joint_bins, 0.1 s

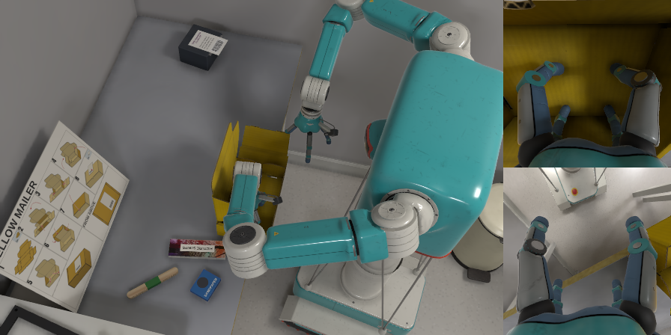R joints 75 41 -94 117 72 -62 69, 333 -98 863, -2 14 -99, 91 42 4, 126, tips 0 -73 123, 73 0 123, 0 73 123, -73 0 123. L joints 69 42 -91 99 74 -66 38, 415 170 815, 0 0 -100, -81 59 0, 87, tips 0 50 123, 50 0 123, 0 -50 123, -50 0 123. Torso joints 495. Base. Camera 145 850 2283, 18 -48 -86, -92 -38 2

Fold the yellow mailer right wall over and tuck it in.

128 128 128 128 128 128 128 255 128 128 128 128 128 128 128 128 128 128 128 128 128 128 128 128 128 128 128 177 128 128 128 128 128 128 128 128 128 128 128 128 128 128 128 128
